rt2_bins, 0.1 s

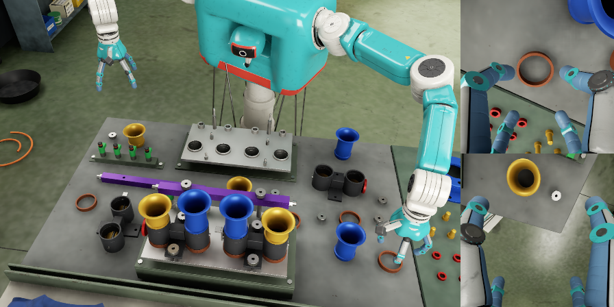R 450 -248 220, 1 0 -100, 2 -100 0, 126, tips 0 -73 123, 72 0 123, 0 72 123, -72 0 123. L 407 673 73, -1 0 -100, 23 -97 0, 69, tips 0 41 123, 41 0 123, 0 -41 123, -41 0 123. Base. Camera 1107 670 916, -59 -43 -69, -59 81 0

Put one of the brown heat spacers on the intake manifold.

0 128 128 128 128 128 128 0 128 128 128 128 128 128 128 128 128 128 128 128 128 128 120 128 126 128 113 128 128 128 128 128 128 128 128 128 128 128 128 128 128 128
